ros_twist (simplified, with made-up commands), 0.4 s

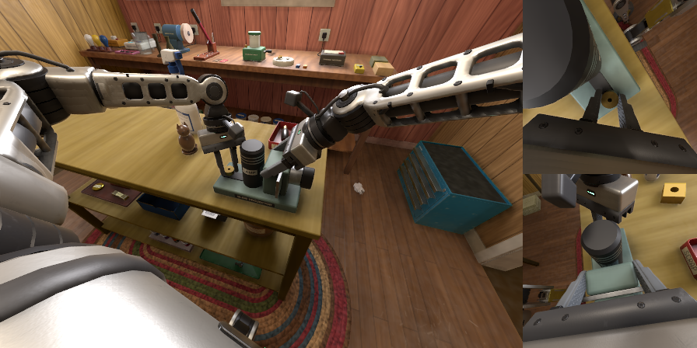R 417 164 1011, -11 67 -73, 99 16 0, 79. L 396 286 950, -13 -16 -98, -78 62 0, 28. Base. Head 27 45. Camera 112 37 1295, 63 32 -71, 45 -89 0

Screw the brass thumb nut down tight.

right_twist: {linear: {x: 0.000, y: 0.000, z: 0.000}, angular: {x: 0.00, y: 0.00, z: 0.00}}
right_gripper: {position: 0.069}
left_twist: {linear: {x: 0.000, y: 0.001, z: 0.000}, angular: {x: 0.01, y: -0.01, z: 0.65}}
left_gripper: {position: 0.043}
cmd_vel: {linear: {x: 0.000, y: 0.000}, angular: {z: 0.000}}
head: {pan: 0.00, tilt: 0.00}
